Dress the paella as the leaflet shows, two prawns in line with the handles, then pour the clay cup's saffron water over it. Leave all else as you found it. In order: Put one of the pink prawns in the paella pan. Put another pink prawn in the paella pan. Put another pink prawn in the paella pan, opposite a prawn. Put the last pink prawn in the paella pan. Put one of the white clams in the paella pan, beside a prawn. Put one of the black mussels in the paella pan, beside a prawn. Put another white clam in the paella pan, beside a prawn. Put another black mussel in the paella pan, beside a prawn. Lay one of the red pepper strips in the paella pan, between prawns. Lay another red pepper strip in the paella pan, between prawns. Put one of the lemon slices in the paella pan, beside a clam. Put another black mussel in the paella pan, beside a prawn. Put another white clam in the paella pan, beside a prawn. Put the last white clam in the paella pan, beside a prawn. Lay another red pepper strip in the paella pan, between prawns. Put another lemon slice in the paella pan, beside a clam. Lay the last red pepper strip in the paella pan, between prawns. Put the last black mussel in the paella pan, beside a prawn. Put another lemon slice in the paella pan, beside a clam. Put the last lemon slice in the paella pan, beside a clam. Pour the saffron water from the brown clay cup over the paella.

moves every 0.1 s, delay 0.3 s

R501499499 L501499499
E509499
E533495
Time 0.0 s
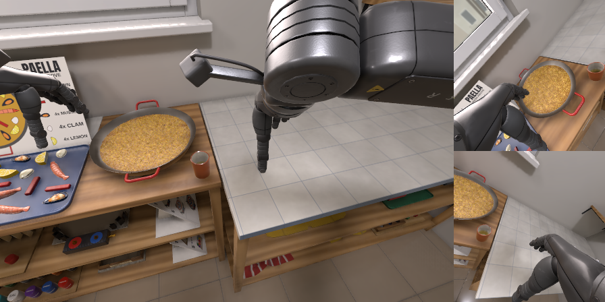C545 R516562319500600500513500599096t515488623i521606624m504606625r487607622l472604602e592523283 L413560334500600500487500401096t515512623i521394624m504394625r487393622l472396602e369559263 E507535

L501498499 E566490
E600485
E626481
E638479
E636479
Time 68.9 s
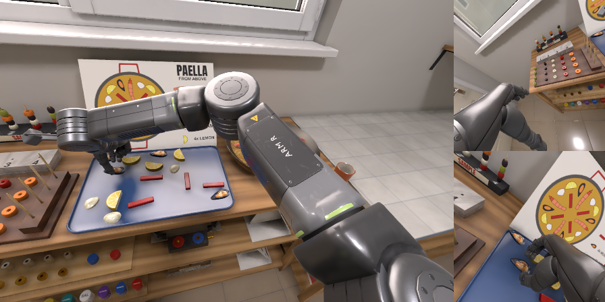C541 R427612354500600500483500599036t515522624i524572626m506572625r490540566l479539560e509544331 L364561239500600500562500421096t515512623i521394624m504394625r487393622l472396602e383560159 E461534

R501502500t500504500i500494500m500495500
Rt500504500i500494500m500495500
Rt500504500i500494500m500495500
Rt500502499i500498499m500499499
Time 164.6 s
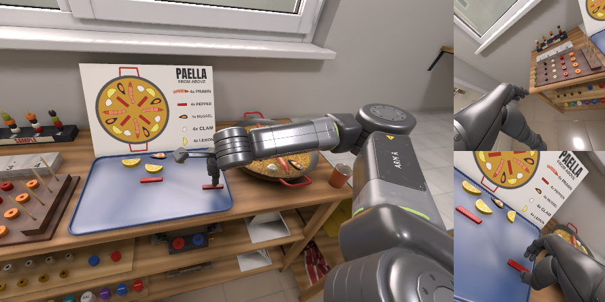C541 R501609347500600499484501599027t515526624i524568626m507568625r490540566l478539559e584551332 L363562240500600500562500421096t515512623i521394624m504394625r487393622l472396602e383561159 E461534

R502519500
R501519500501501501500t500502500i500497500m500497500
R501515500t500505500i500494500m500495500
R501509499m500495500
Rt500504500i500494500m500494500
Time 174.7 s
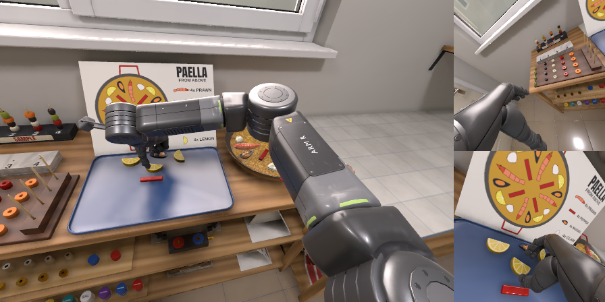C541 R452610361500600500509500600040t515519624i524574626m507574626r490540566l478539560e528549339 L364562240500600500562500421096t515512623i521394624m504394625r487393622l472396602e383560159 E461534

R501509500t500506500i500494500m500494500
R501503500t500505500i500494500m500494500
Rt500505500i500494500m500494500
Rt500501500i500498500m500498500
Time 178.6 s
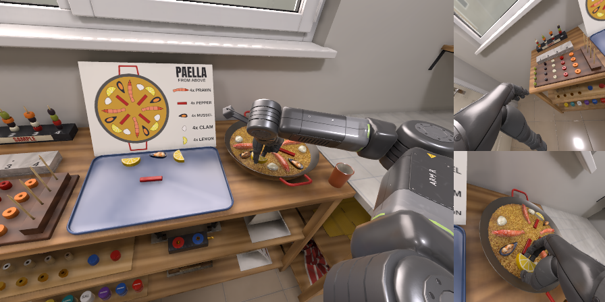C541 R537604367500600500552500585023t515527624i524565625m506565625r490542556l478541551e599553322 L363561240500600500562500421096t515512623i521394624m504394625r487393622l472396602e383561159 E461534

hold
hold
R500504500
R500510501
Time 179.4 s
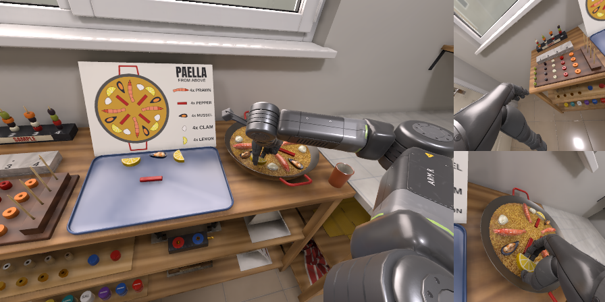C541 R537607367500600500552500585023t514528624i523565625m507565625r490543556l478541551e599553322 L363561240500600500562500421096t515512623i521394624m504394625r487393622l472396602e383561159 E461534

R500503499t500503500i500498500m500498500
R501502499t500499500i500501500m500501500
Rt500499500i500501500m500502500
Rt500499500i500502500m500502500
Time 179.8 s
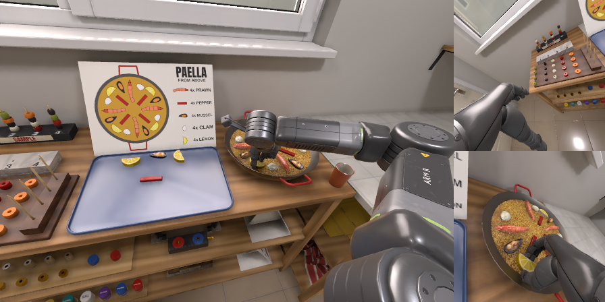C541 R537611367500600500552500585024t514527624i524566625m507566626r490543556l478541551e599554322 L363561240500600500562500421096t515512623i521394624m504394625r487393622l472396602e383561159 E461534

R500499500t500499500i500503500m500502500
Rt500497500i500504500m500503500
hold
Rm500503500r500499502l500499501
Rt501498500
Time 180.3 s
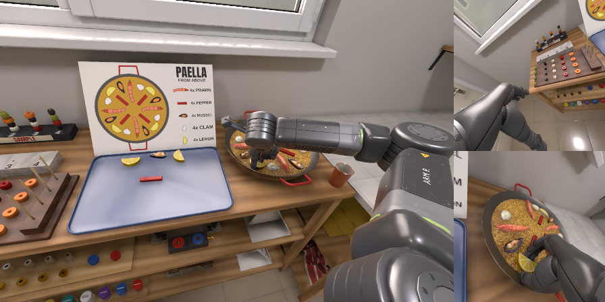C541 R537611368500600500552500585029t514524624i524569625m507568626r490543556l478541551e599554322 L363561240500600500562500421096t515512623i521394624m504394625r487393622l472396602e383561159 E461534

Rl500500501
Rr500500501l501500501
R500498500
R500491500t500497500
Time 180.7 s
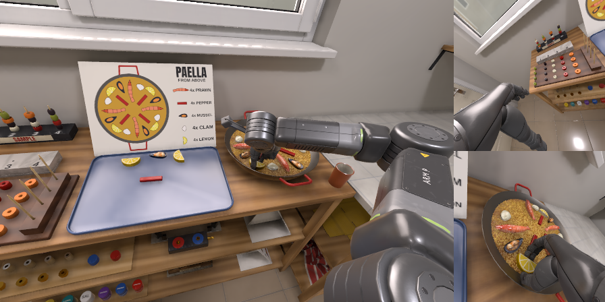C541 R537611368500600500552500585033t514523624i524571626m507572626r490542558l478541552e599554322 L363561240500600500562500421096t515512623i521394624m504394625r487393622l472396602e383561159 E461534

R500482499
R496472498500498500500t500499500r500500502l500500502
R488469497500497500500t501504500i500497500m500496500r500498508l500499507
R474475494500494500500t501503500i500498500m499498499
R460485491500490500500t501507499i499496499m499496499r500499503l501499503e473486519
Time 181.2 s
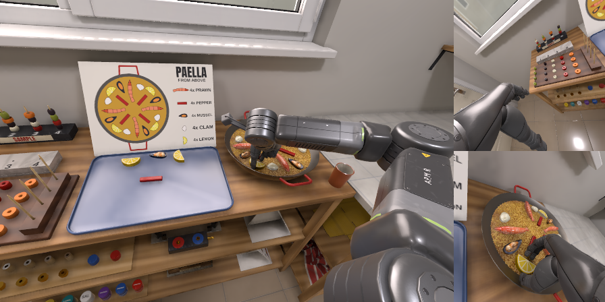C541 R537607367500600500552500585036t514521624i524571626m507572626r490542558l478541553e599553322 L363561240500600500562500421096t515512623i521394624m504394625r487393622l472396602e383561159 E461534

R444494488500486500500t501500500i500499500m500499500r500500501l501500501
R433497486500484500500t500504500i500497500m500497500
R425499483500482500500t500500501i500500501m500500501l500500501
R424499482500481500500t500503500i500498500m500498500e440487523
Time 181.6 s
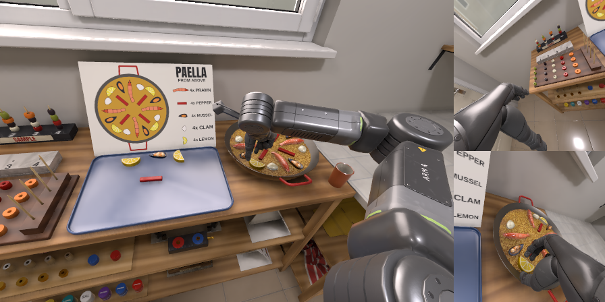C541 R525599365500600500544500590027t515526624i523568625m506568625r490540565l479539559e590548328 L364561240500600500562500421096t515512623i521394624m504394625r487393622l472396602e383561159 E461534

R423500482500481501500t500499500i500501500m500501500e437487518
R424502483500481501500
R425511483500481501500
R427519483500482501500
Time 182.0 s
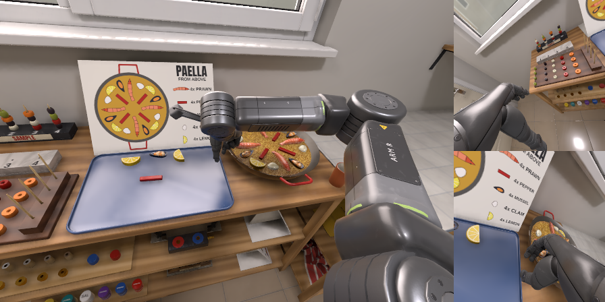C541 R497598359500600500521500598024t515527624i524566626m506567625r490540566l479539560e568543337 L364561239500600500562500421096t515512623i521394624m504394625r487393622l472396602e383560159 E461534

R435521485500484501500e444506502
R447517488500487501500
R463509492501490501500
R478503496501494501500
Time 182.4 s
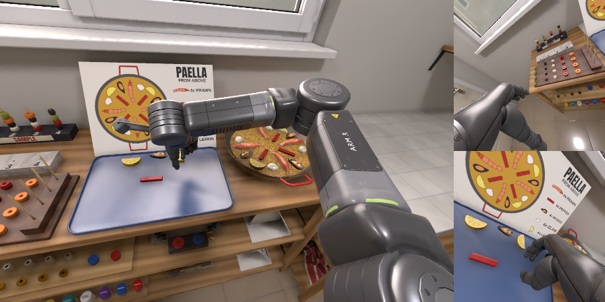C541 R468604353500600499497501600027t515526624i524568626m506568625r490540566l479539560e544545341 L364562240500600500562500421096t515512623i521394624m504394625r487393622l472396602e383561159 E461534

R491500499
hold
hold
hold
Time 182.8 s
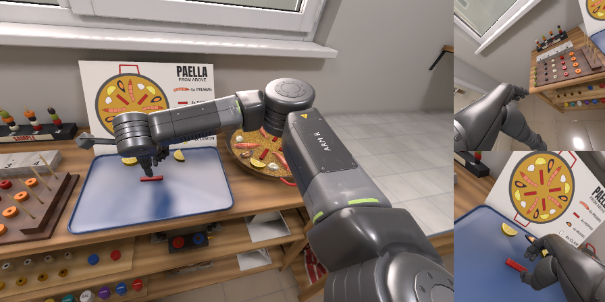C541 R454607350500600500485500599027t515526624i524568626m506568625r490540566l479539560e535546340 L364561239500600500562500421096t515512623i521394624m504394625r487393622l472396602e383560159 E461534

hold
R502499500
R503498500
hold
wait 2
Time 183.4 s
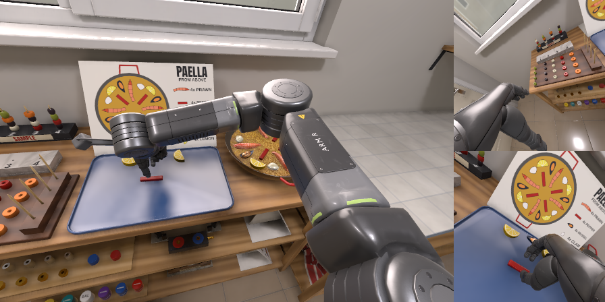C541 R454607350500600500485500599027t515526624i524568626m506568625r490540566l479539560e535546340 L364561240500600500562500421096t515512623i521394624m504394625r487393622l472396602e383560159 E461534

R502506501500499500500
R502514501499498500500
R502520501499498500500
R501520500t500502500i500497500m500497500
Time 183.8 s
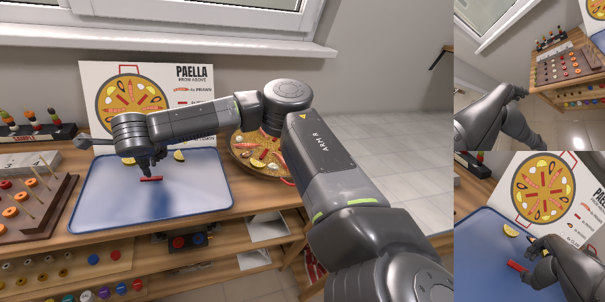C541 R454608350500600500484500599027t515526624i524568626m506568625r490540566l479539560e536546340 L364561240500600500562500421096t515512623i521394624m504394625r487393622l472396602e383560159 E461534

R501516500t500505500i500494500m500495500
R501510499i500494500m500495500
Rt500504500i500494500m500495500
Rt500504500i500494500m500495500
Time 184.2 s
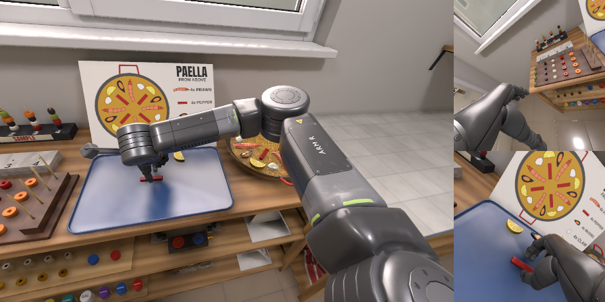C541 R454615350500600499483501598022t515528624i524565626m506565625r490540566l479539560e535550340 L364561240500600500562500421096t515512623i521394624m504394625r487393622l472396602e383560159 E461534

Ri500494500m500495500
Rt500499500i500498500m500495500
R502500500t500503499i499497499m500499499
Rt501510497i499496498m500498498r500501498l500500498
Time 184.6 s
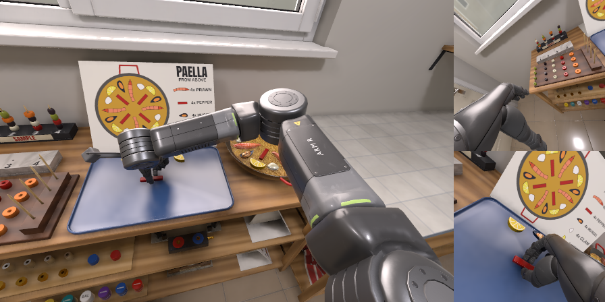C541 R454616350500600500483500598013t515531625i524559626m506560626r490540566l479539560e535551340 L364561240500600500562500421096t515512623i521394624m504394625r487393622l472396602e383560159 E461534

Rt501515496i499494498m500496498r500500497
Ri499494498m500495498r500500497l501500497
Ri499493497m500494497r500500497
R501495500r500500497l501501498
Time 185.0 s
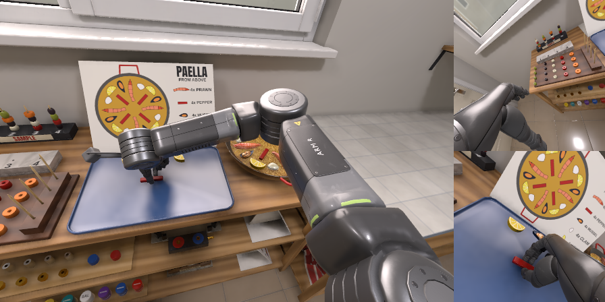C541 R454617350500600500483500598011t515533624i524558626m506559625r490540564l478539558e536551340 L364561240500600500562500421096t515512623i521394624m504394625r487393622l472396602e383560159 E461534

R501487500r500500497l501501498e499490499
R503474502i498493498r500500497l500500498
R508463505501502500500l500500498
R518460511501504500500r500501497l500500498
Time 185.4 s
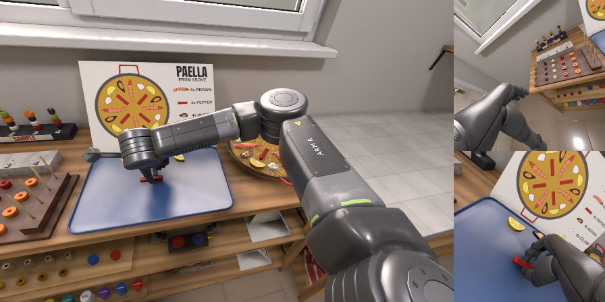C541 R454615350500600499483501599010t515533624i524557625m507559625r490540561l479540555e536550340 L364561240500600500562500421096t515512623i521394624m504394625r487393622l472396602e383560159 E461534

R531465519500507500500
R545476529499511500500t502513496m499495498l500501498e538490500
R557488537500513500500e547497499
R564496541500515500500r499501499e551502497
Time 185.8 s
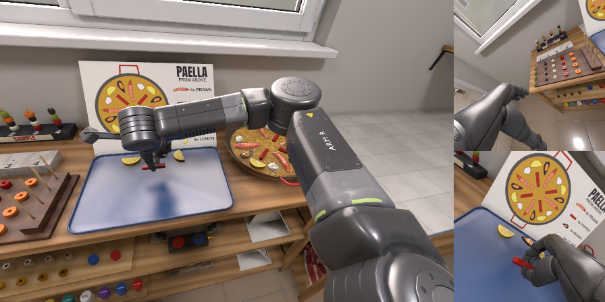C541 R460601354500600500487500599010t515533624i523557626m507559625r490541557l479540553e542544340 L364561240500600500562500421096t515512623i521394624m504394625r487393622l472396602e384560159 E461534

R568500543500516500500e552505494
R568498543500516500500
R568499544500516499500r500502499l500501499
R567500543500516499500
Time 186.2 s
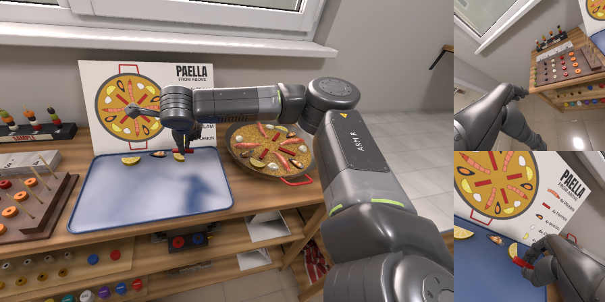C541 R483599369499600500506500600010t515533624i523558626m506559625r490542556l478541551e561543339 L364561240500600500562500421096t515512623i521394624m504394625r487393622l472396602e383560158 E461534

R567499544500517499500
R567499543501516500500e532505488
R567499543501516500500e526503489
R563503540501515500500e520505491
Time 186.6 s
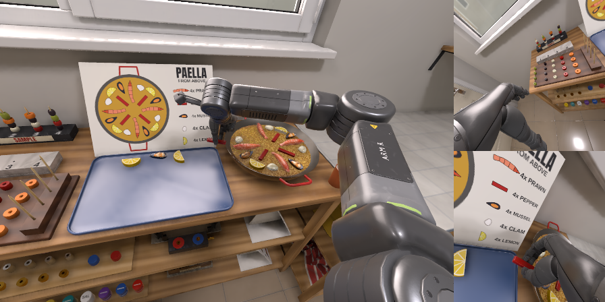C541 R509599386500600499528501596010t515533624i523558626m506559625r490543556l478542550e577547335 L363562240500600500562500421096t515512623i521394624m504394625r487393622l472396602e383561158 E461534

R555508535500513500500e513506494
R542512526500510499500e508505496
R528509517501507499500
R515504509501504499500
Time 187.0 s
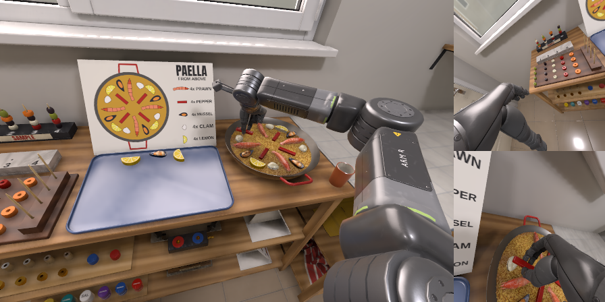C541 R533600401500600499546501589010t515533624i523558626m506559625r490543556l478542550e585548331 L364561239500600500562500421096t515512623i521394624m504394625r487393622l472396602e383560159 E461534

R506500503
hold
hold
hold
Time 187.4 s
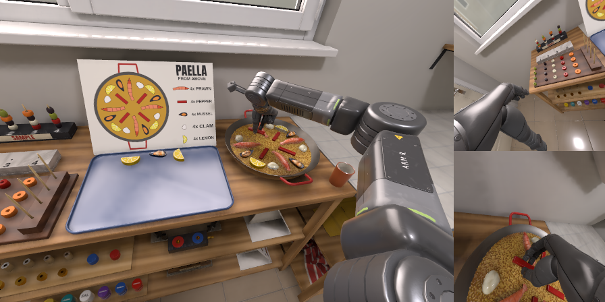C541 R541603406500600500552500585010t515533624i523558626m506559625r490543556l478542550e586549330 L364561239500600500562500421096t515512623i521394624m504394625r487393622l472396602e383560159 E461534

hold
hold
R499499498
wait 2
R500498499
hold
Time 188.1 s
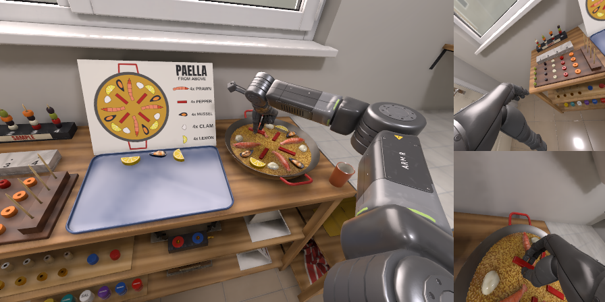C541 R541603406501600500552500585010t515533624i523558626m506559625r490543556l478542550e586549330 L364561239500600500562500421096t515512623i521394624m504394625r487393622l472396602e383560159 E461534

hold
R501505499500500501500
R501512499
R502518499
R501517499
R501512499
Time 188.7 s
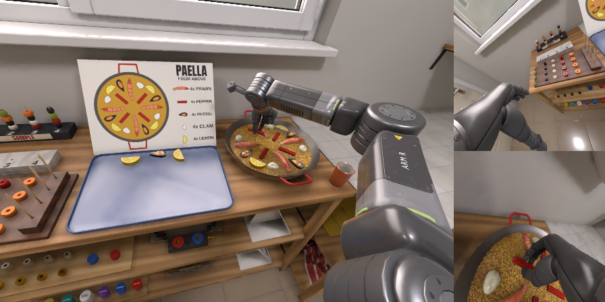C541 R541605406500600500552500585010t515533624i523558626m506559625r490543556l478542550e586550330 L364561239500600500562500421096t515512623i521394624m504394625r487393622l472396602e383560159 E461534

R500507499t501510497i499495498m500496499
Rt500503499i500498499m500499499
R500501499t500499500i500501500m500501500
Rt500499500i500501500
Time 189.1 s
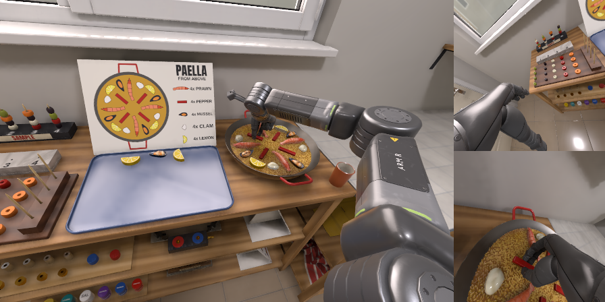C541 R541610406500600500552500585011t515533624i523558626m506559625r490543556l478542550e586551330 L364561239500600500562500421096t515512623i521394624m504394625r487393622l472396602e383560159 E461534

Rt500498500i500502500m500502500
Rt500498500i500502500m500502500
Rt500496500i500504500m500504500
Rt500498500i500506500r500499502l500499501
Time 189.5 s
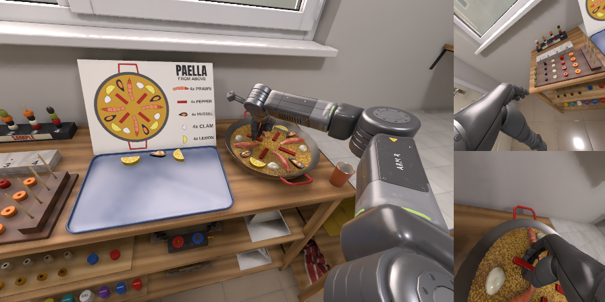C541 R541611406500600500552500585015t515531624i524560626m506561625r490543556l478542550e586551331 L364561239500600500562500421096t515512623i521394624m504394625r487393622l472396602e383560159 E461534

Ri500504500m500503500r500498506l501498505
Rr500499504l500498504
R501494499r500497504l501499506
R501486499r500498504
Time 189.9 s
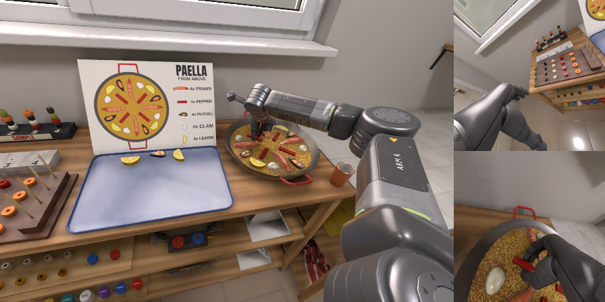C541 R541611406500600500552500585022t515528624i524565626m506564625r490542558l478541552e586551331 L364561239500600500562500421096t515512623i521394624m504394625r487393622l472396602e383560159 E461534

R498474497l501499504
R493463494500498500500r500500502l500500502
R483458487500496500500t500495500i500506500m500506500r500500502l500500501e498487500
R472461478500493500500t500493500i500507500m500508500e496486501
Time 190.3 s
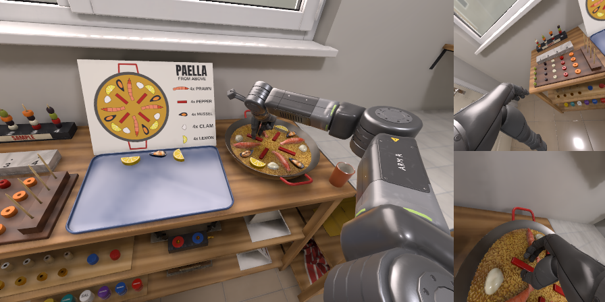C541 R541606405500600500552500585023t515528624i524565626m506565625r490540564l479539558e586551330 L364561239500600500562500421096t515512623i521394624m504394625r487393622l472396602e383560159 E461534

R458472467500490500500i500506500m500506500e492488503
R447486459500488500500r500501501e486491506
R440495455500486500500
R436498452500485500500
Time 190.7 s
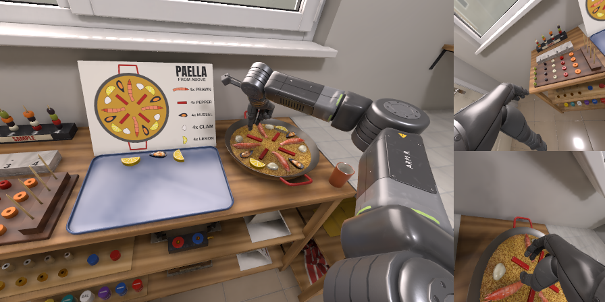C541 R530593398500600500545500589035t515522624i524572626m506572625r490540565l478539559e585546331 L364561239500600500562500421096t515512623i521394624m504394625r487393622l472396602e383561159 E461534

R437499451500485500500
R436499451499486500500e465491512
R436499451499486500500e458490512
R437499452499485500500e455490510
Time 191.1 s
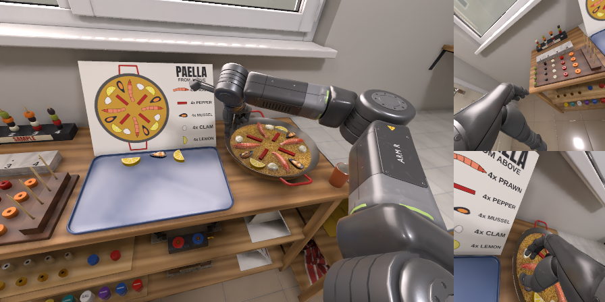C541 R509592383500600501529499596037t515521624i524573626m506573625r490540566l479539559e579545333 L364561240500600500562500421096t515512623i521394624m504394625r487393622l472396602e383561159 E461534

R442499456500486501500e455490507
R448498461500488501500
R462500469500491500500
R475499479499494500500
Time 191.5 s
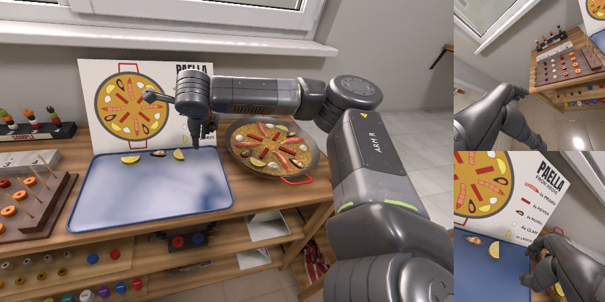C541 R485592365501600500510500599037t515521624i524573626m506573625r490540566l479539559e564541338 L364561239500600500562500421096t515512623i521394624m504394625r487393622l472396602e383561159 E461534

R486499489499496501500
R495499496
hold
hold
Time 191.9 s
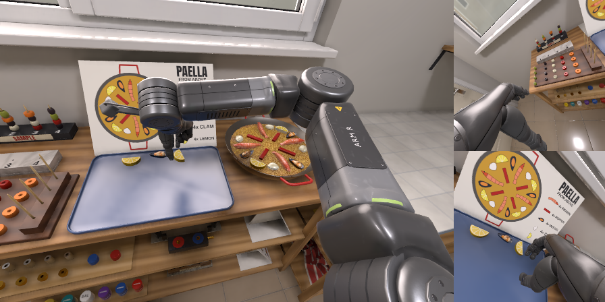C541 R470592354500600500499500600037t515521624i524573626m506573625r490540566l479539559e549539339 L364561239500600500562500421096t515512623i521394624m504394625r487393622l472396602e383560159 E461534

hold
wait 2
R502499500
R503499501
hold
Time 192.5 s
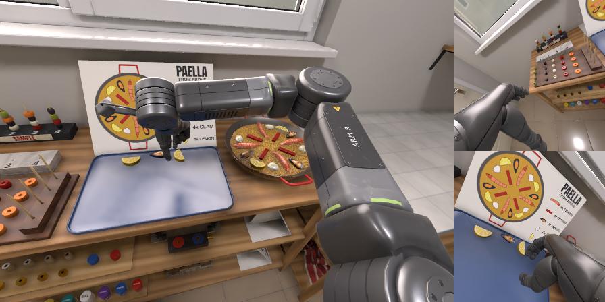C541 R470592354500600500498500600037t515521624i524573626m506573625r490540566l479539559e549539339 L364561239500600500562500421096t515512623i521394624m504394625r487393622l472396602e383560159 E461534

hold
hold
B500499501
B499490511
B499475527
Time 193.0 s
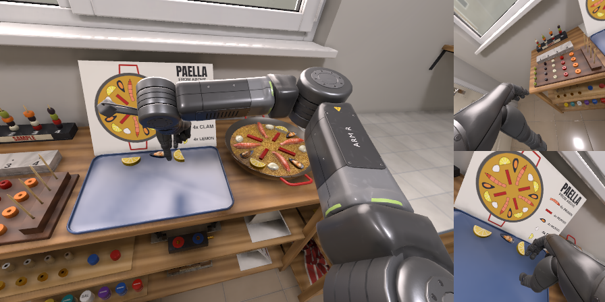C541 R470592354500600500498500600037t515521624i524573626m506573625r490540566l479539559e550539339 L364561239500600500562500421096t515512623i521394624m504394625r487393622l472396602e383560159 E461534

B499459544
B499452552
R504500502500500500500 B499453551
B499465539
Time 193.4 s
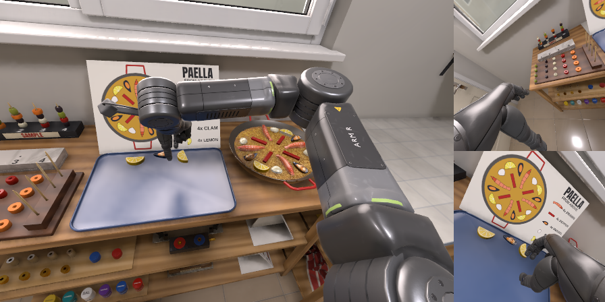C541 R471591355500600500498500600037t515521624i524573626m506573625r490540566l479539559e552539341 L365562240501600500562500421096t515512623i521394624m504394625r487393622l472396602e385561161 E461534

B499481521
hold
R496498496
hold
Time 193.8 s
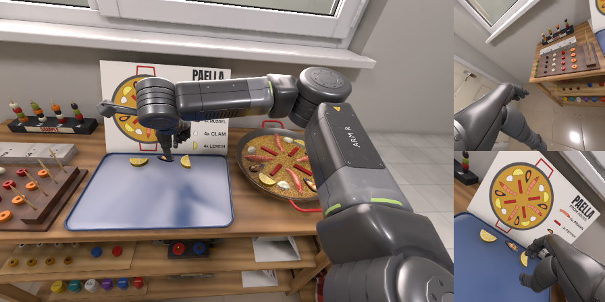C541 R469592353500600500498500600037t515521624i524573626m506573625r490540566l479539559e547539338 L363560239500600499562500421096t515512623i521394624m504394625r487393622l472396602e381560157 E461534

hold
hold
hold
hold
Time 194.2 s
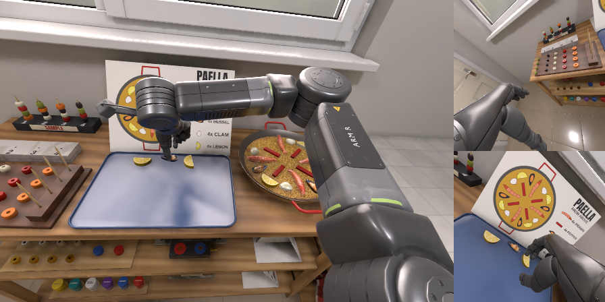C541 R470592354500600500498500600037t515521624i524573626m506573625r490540566l479539559e550539340 L364561239500600500562500421096t515512623i521394624m504394625r487393622l472396602e384560159 E461534

hold
R500501504
R498505510
R495516521
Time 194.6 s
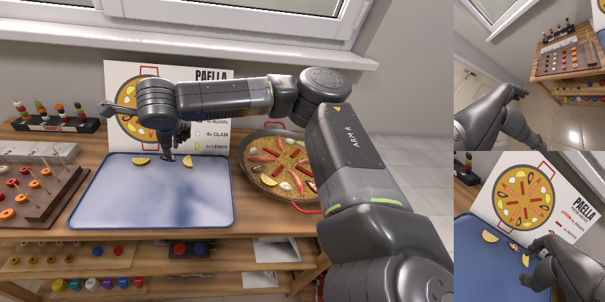C541 R470592354500600500498500600037t515521624i524573626m506573625r490540566l479539559e550539339 L364561239500600500562500421096t515512623i521394624m504394625r487393622l472396602e383560159 E461534

R491526530
R490533536
R490532535
R493523526
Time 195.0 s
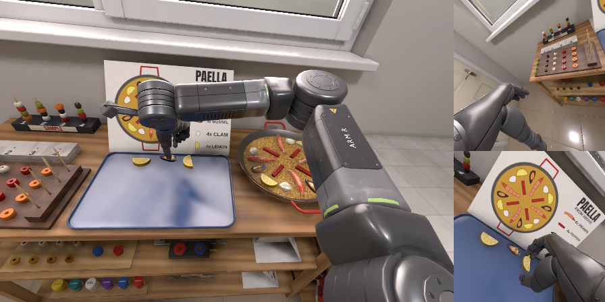C541 R468597361500600500498500600037t515521624i524573626m506573625r490540566l479539559e548542340 L364561239500600500562500421096t515512623i521394624m504394625r487393622l472396602e383560159 E461534

R496513517e493504500
R498504508e496500500
hold
hold
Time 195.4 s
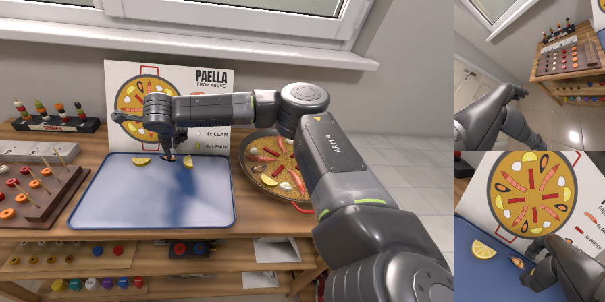C541 R465607371501600500498500600037t515521624i524573626m506573625r490540566l479539559e544547341 L364561239500600500562500421096t515512623i521394624m504394625r487393622l472396602e383560158 E461534

R501498500
hold
R500501500500502500500t500503500i500498500m500499500
R498506500500508500500t501507499i500495499m500497499r500500499l500500499
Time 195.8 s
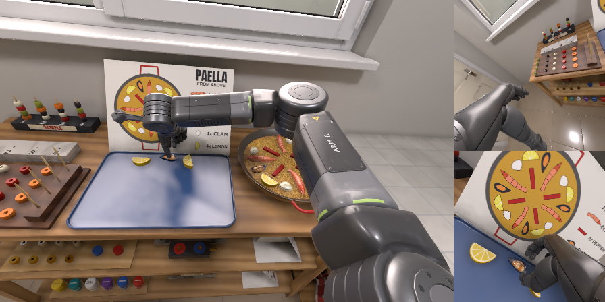C541 R465607372500600500498500600037t515521624i524573626m506573625r490540566l479539559e544547341 L364561239500600500562500421096t515512623i521394624m504394625r487393622l472396602e383560159 E461534

R498512500500510500500t500502500i500498500m500499500r500499500l501500500
R499515500t500499500m500499500r500499500
R500513499r500500501l500500501
R501509500i500501500
R501504498
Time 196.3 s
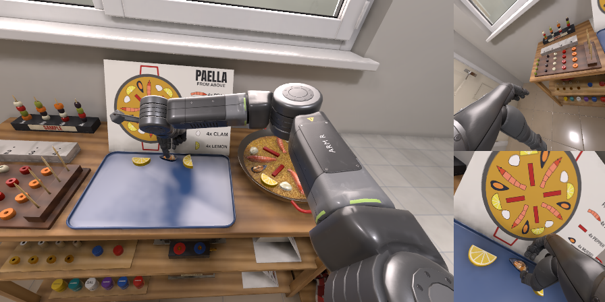C541 R464610372500600500507500600031t515525624i524570625m506571625r490540566l479539559e540549341 L364561239500600500562500421096t515512623i521394624m504394625r487393622l472396602e383560159 E461534

R502501495
R501499492
R501499492
R501499493
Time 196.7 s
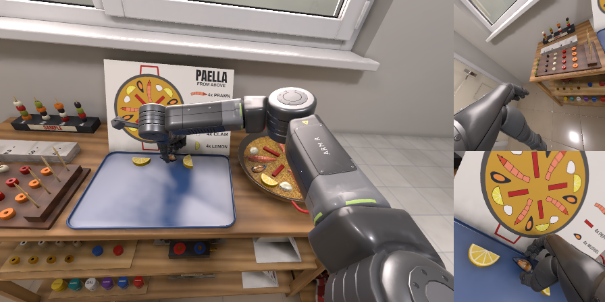C541 R463614372500600500508500600033t515523624i524571626m506571625r490540567l478539560e540550341 L364561239500600500562500421096t515512623i521394624m504394625r487393622l472396602e383560159 E461534

hold
R501499499
R501500503
R501502504
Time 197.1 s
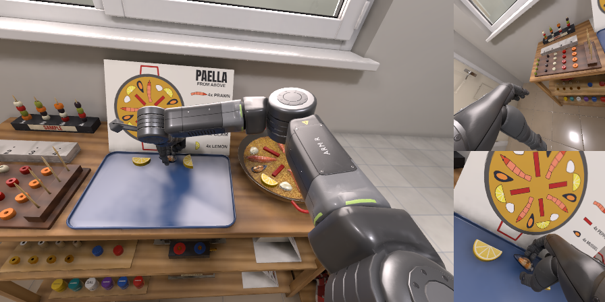C541 R463614369500600500507500600033t515523624i524571626m506571625r490540567l478539560e540550341 L364561239500600500562500421096t515512623i521394624m504394625r487393622l472396602e383560159 E461534

R501504502
R501504500
R501502500
hold
